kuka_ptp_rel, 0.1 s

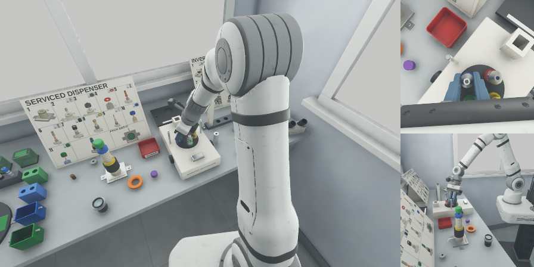R joints -11 23 117 40 30 -85, 549 169 952, 19 37 -91, 89 -45 0, 22. Torso joints 493. Base. Camera 2 140 1525, 69 -8 -72, -11 -99 0

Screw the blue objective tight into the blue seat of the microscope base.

PTP_REL {A1 -1.49, A2 -0.88, A3 1.45, A4 -3.83, A5 -4.10, A6 12.43}
GRIP(0.0)
